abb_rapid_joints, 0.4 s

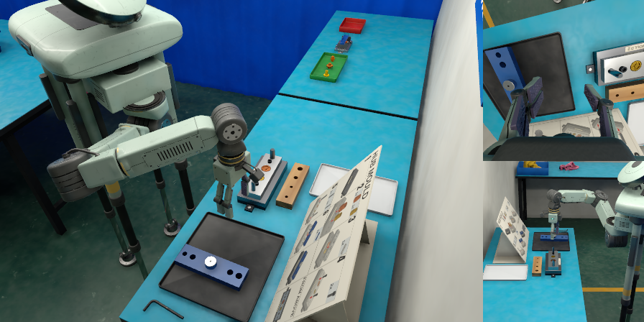R joints 61 106 -67 118 -65 101 51, 609 16 913, 0 1 -100, -21 98 1, 74. Torso joints 543. Base. Camera 1137 -389 1620, -59 48 -65, 66 75 -4
MoveAbsJ [60.5,105.7,-67.4,117.9,-64.8,101.4,51.0], vmax, fine, tool0;
g_MoveTo 74.0;
Set_torso [543.3];
Set_base [0.0,0.0,0.0];

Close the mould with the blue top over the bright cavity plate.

MoveAbsJ [68.7,104.4,-71.9,111.2,-69.6,100.9,27.0], vmax, fine, tool0;
g_MoveTo 77.7;
Set_base [0.0,0.1,0.0];
